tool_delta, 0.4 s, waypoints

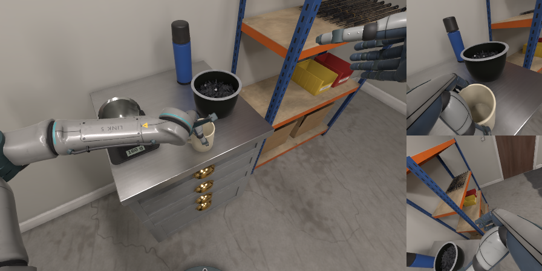R 234 155 321, -52 48 71, 85 36 39, 93, tips 15 -10 122, 21 103 119, 4 105 123, -13 105 119, -28 101 98. L -4 501 428, 41 91 12, 27 1 -96, 73, tips 15 -3 123, 20 -92 122, 4 -89 123, -12 -86 120, -28 -87 105. Camera 572, 0 77 64, 100 0 0

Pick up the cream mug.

R500500500 L500500500500500500507t500505500i500496500m500495500r500495500l500496499
